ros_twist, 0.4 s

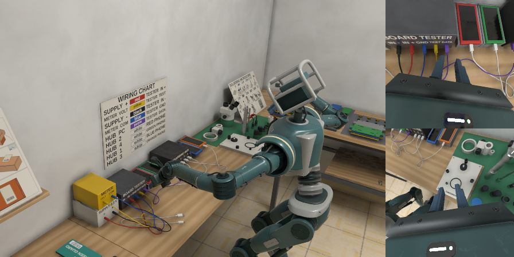R 292 -390 259, 54 39 -74, 59 -81 -1, 26. L 536 413 84, 63 -17 -76, -27 -96 0, 26. Base. Camera -373 1606 1087, 46 -78 -43, -85 -53 4

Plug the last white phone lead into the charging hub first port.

right_twist: {linear: {x: 0.000, y: 0.000, z: 0.000}, angular: {x: 0.00, y: 0.00, z: 0.00}}
right_gripper: {position: 0.026}
left_twist: {linear: {x: -0.052, y: 0.015, z: 0.006}, angular: {x: -0.01, y: -0.01, z: -1.13}}
left_gripper: {position: 0.026}
cmd_vel: {linear: {x: 0.000, y: 0.000}, angular: {z: 0.000}}
